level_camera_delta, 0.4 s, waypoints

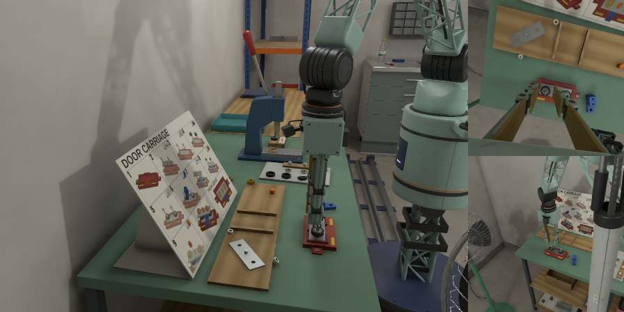R 191 448 790, 0 100 0, 12 0 99, 41. Base. Camera 1338, 0 36 93, 100 1 0

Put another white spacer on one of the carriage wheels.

R430510510500448500483 B500500500
